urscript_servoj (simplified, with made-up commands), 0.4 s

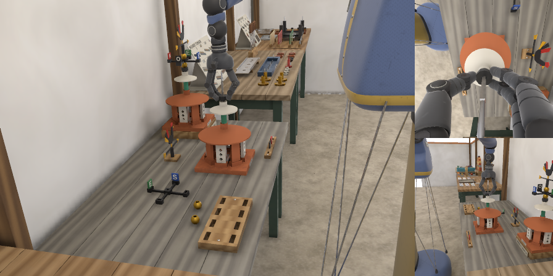R joints 100 59 -114 123 -75 -3 165, 593 -353 307, -3 0 -100, 98 -21 -3, 25, tips 0 -26 177, 15 21 178, -15 21 177. Torso joints 842. Base. Camera 326 1248 784, 19 -91 -38, -98 -18 -6
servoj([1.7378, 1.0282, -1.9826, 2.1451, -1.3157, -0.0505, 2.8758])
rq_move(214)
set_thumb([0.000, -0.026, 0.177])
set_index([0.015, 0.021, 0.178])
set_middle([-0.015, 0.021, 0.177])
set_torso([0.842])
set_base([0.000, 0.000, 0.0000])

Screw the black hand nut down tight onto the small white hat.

servoj([1.7478, 1.0241, -2.0008, 2.1428, -1.3042, -0.0464, 2.2619])
rq_move(194)
set_thumb([0.000, -0.032, 0.177])
set_index([0.015, 0.028, 0.178])
set_middle([-0.015, 0.028, 0.178])
set_torso([0.843])
